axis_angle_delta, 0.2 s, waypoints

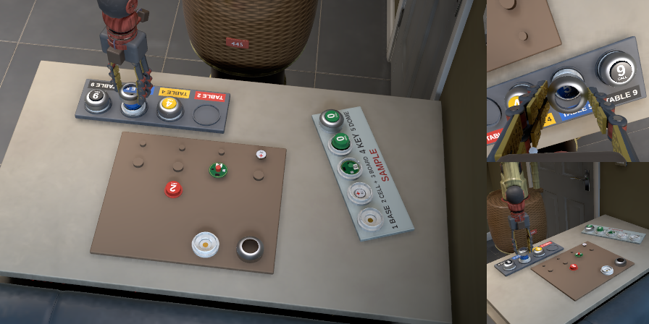R 476 -203 86, -1 0 -100, -23 -97 0, 56. Base. Camera 1612 243 1426, -59 -9 -80, -18 98 2

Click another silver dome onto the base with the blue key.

position: 0.0 0.0 -1.0; rotation: -0.09 -0.05 -1.00 0.5; gripper: 4.4
base: 0.1 0.0 0.0
